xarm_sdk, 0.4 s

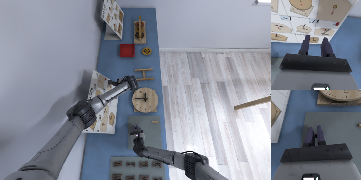R 267 -2 50, 81 17 -56, 21 -98 1, 12. L 530 149 211, 9 71 -69, 99 -12 0, 36. Base. Head 0 69. Camera 216 0 983, 36 0 -93, 0 -100 0
right.set_servo_cartesian([267.0, -1.9, 49.7, 179.4, -55.8, 12.7])
right.set_gripper_position(108)
left.set_servo_cartesian([529.8, 149.3, 211.2, -179.8, -46.1, 82.9])
left.set_gripper_position(323)
base.move(0.0, 0.0, 0.0)
head.move(0.0, 68.8)

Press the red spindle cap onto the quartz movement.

right.set_servo_cartesian([365.3, -36.0, 83.4, 179.5, -56.0, 1.0])
right.set_gripper_position(0)
left.set_servo_cartesian([530.3, 149.4, 211.6, -179.9, -46.1, 83.0])
base.move(0.1, 0.0, 0.0)
